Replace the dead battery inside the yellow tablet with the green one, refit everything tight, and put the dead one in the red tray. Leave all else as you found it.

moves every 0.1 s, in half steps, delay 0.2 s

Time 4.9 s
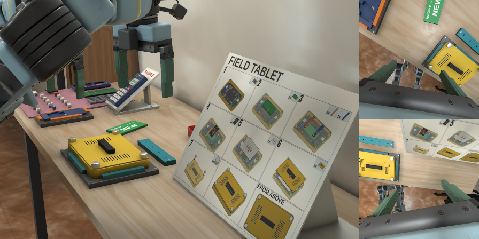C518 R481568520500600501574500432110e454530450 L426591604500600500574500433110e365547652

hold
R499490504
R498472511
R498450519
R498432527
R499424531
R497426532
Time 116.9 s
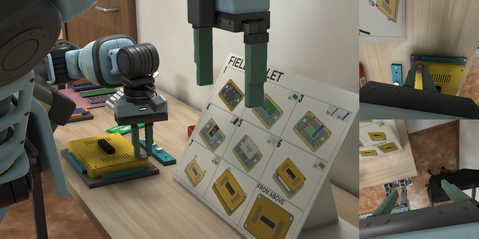C518 R513543421500600500544500410110e461512370 L476616558500600500412500453016e422575612

L500502500500388500500
L500502500500388500500
L500502500500390500500
L500502500500390500500e500496500
L500502500500390500500
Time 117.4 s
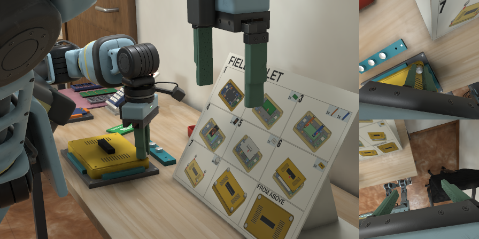C518 R513543421500600500544500410110e461512370 L476616558500600500485500401016e422574612

L500502500502390500500
L500502500502390500500
L500502500500388500500e500496500
L500502500500390500500
L500502500500390500500
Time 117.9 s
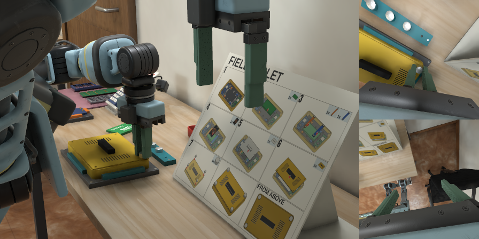C518 R513543421500600500544500410110e461512370 L476616558500600500576500435016e422574612

L500502500500390500500
L500502500500398500510e500496500
L500502500500434500509
hold
L500500500500496500500
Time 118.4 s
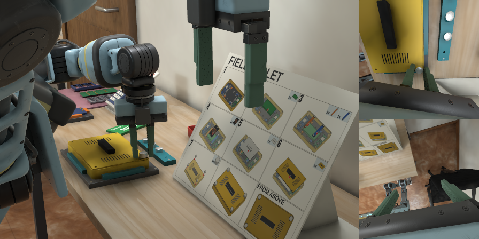C518 R513543421500600500544500410110e461512370 L476617558500600500597500525026e421574612

L500500500500508500500
L500500500500546500500
L500498500500586500500
L500498500500606500500
L500500500500610500500e500496500
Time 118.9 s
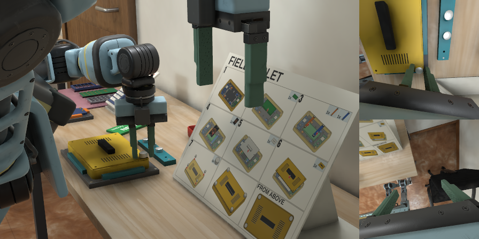C518 R513543421500600500544500410110e461512370 L476617558500600500600500498025e422574612

L500502500500610500500
L500500500500610500500
L500500500500612500500
L500500500500612500500e500498500
L500500500500610500500
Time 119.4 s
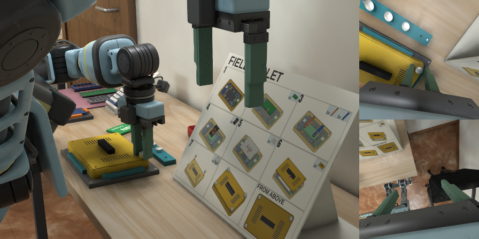C518 R513543421500600500544500410110e461512370 L476617558500600500559500419025e422574612

L500500500500610500500
L500500500500610502500
L500500500500610502500e502496500
L500500500500610500500
L500500500500610500500
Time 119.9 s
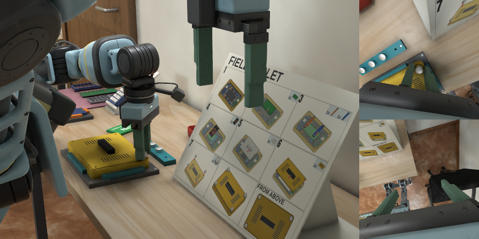C518 R513543421500600500544500410110e461512370 L476617558500600500452500412025e422574612

L500500500500610500500
L500500500500610500500e500498500
L500500500500610500500
L500500500500610500500
L500500500500610500500
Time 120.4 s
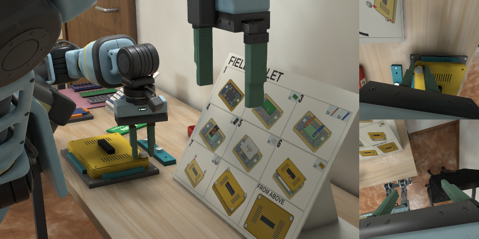C518 R513543421500600500544500410110e461512370 L476617558500600500400500494025e422574612

L500500500500610500500e500496500
L500500500500610500500
L500500500500610500500
L500500500500610500500
L500500500500604502500e502496500
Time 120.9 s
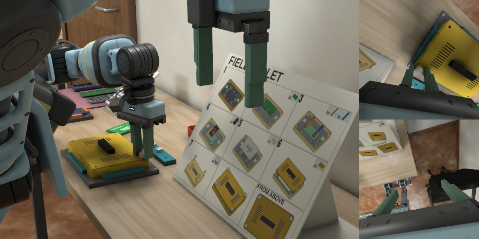C518 R513543421500600500544500410110e461512370 L476617558500600500435500576025e422574612

L500500500500566502500
L500500500500524500500
hold
L500500500500500500484
hold
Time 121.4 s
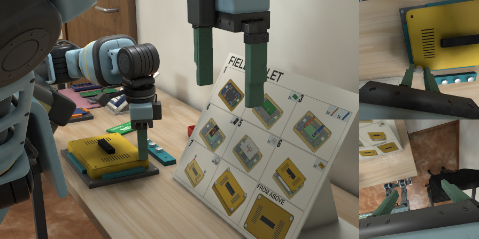C518 R513543421500600500544500410110e461512371 L476617558500600500489500599025e422574612

hold
hold
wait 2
L500500500500454500500
L500500500500408500500
L500500500500390500500
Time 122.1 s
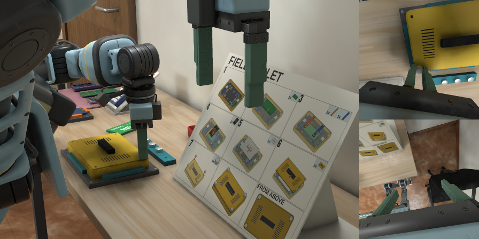C518 R513543421500600500544500410110e461512371 L476617558500600500486500599016e422574612

L500500500500390500500e500496500
L500500500502390500500
L500500500502390500500
L500500500500390500500e500498500
L500500500500390500500
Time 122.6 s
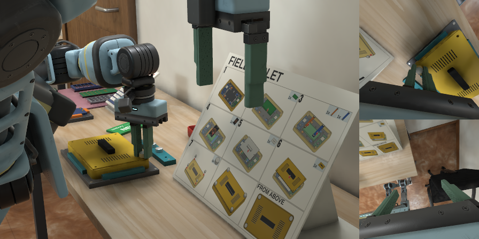C518 R513543421500600500544500410110e461512371 L476617558500600500409500541016e422574612

L500500500500390500500
L500500500500388500500e500498500
L500500500500388500500
L500500500500390500500
L500500500500390500500e500498500
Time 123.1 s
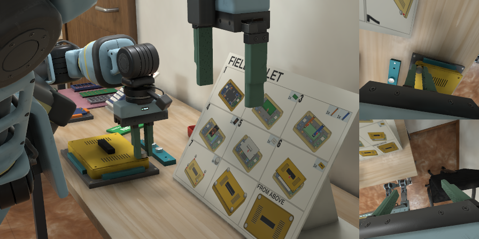C518 R513543421500600500544500410110e461512371 L476617558500600500417500444016e422574612

L500500500500390500500
L500500500500390500500
L500500500500390500500e500498500
L500500500500390500500
L500500500500388500500
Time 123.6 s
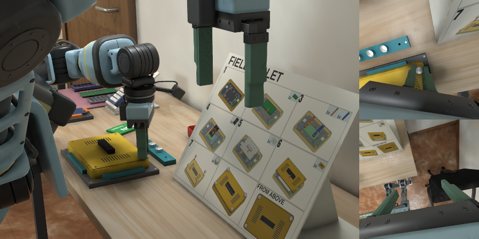C518 R513543421500600500544500410110e461512371 L476617558500600500505500400016e422574612

L500500500500390500500e500498500
L500500500500390500500
L500498500500390500500
L500498500500390500500e500496500
L500496500500388500500
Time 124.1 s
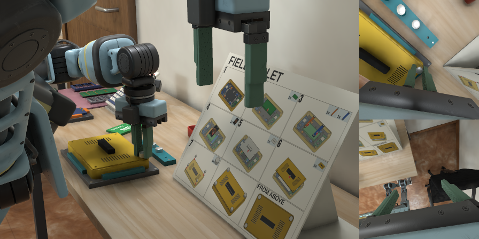C518 R513543421500600500544500410110e461512371 L476616558500600500588500452016e422574612

L500496500500396500500
L500498500500436500500
L500498500500476500500
hold
hold
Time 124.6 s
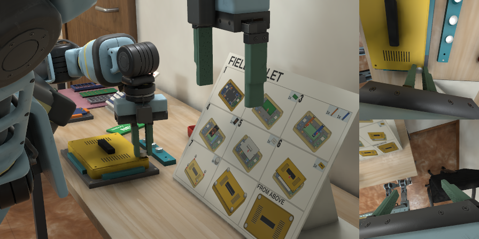C518 R513543421500600500544500410110e461512371 L476616558500600500596500529016e422574612

L500488502500516500500
L503478503500536500500
L508476508500566500500e502484500
L512484514500592502500e502486500
L515490521500604500500
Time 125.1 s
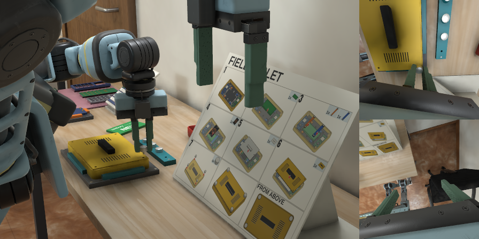C518 R513543421500600500544500410110e461512371 L477613558500600500599500512016e422573612

L521492526500606500500
L522496530500604500500
L523498529500604500500
L524500531500606500500e500496500
L523502529500606500500e500494500
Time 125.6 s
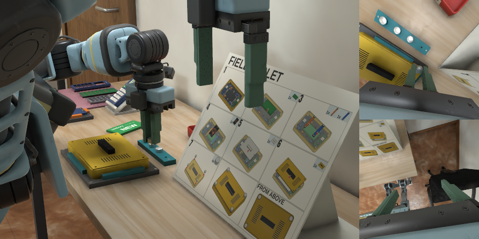C518 R513543421500600500544500410110e461512371 L481610565500600500568500426016e422572612

L521506528500604500500e500500500
L518508524500604500500e500504500
L514512517500602500500e500506500
L511514512500596500500e500506500
L506526507500568500500
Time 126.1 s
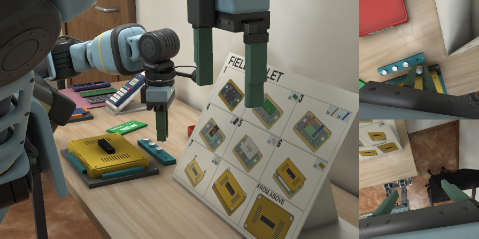C518 R513543421500600500544500410110e461512370 L487611572500600500478500403016e422572611

L503538503500532500500
L500536500
hold
hold
hold
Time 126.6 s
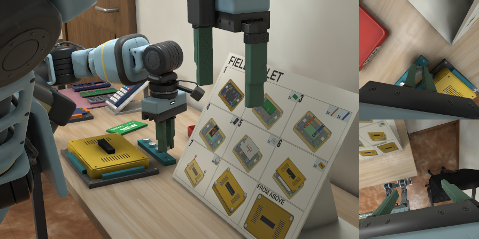C518 R513543421500600500544500410110e461512370 L488619573499600500441500419016e422575611

hold
L500502500
L500504500
L500508500
L500508500
L500508500
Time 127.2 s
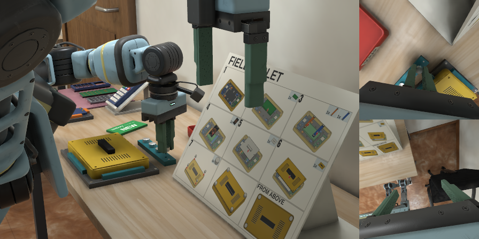C518 R513543421500600500544500410110e461512370 L488619573500600500441500419016e422575611

L500508500
L498510500
L498510500
L500510498
L500508498
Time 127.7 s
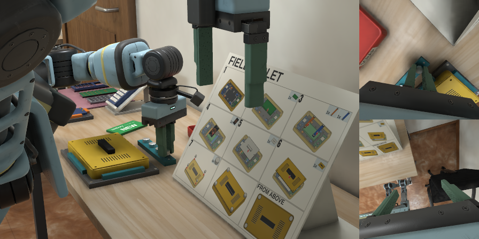C518 R513543421500600500544500410110e461512370 L488622573500600500441500419016e422577611

L500506500
hold
hold
L500502500500500498512
hold
hold
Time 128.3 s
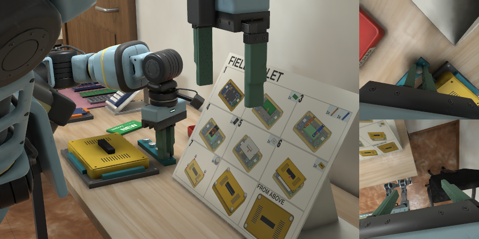C518 R513543421500600500544500410110e461512370 L488623573500600500441500419016e422578611

hold
L500494500
L500470500
L498446500500502500512
L482440500500510500500
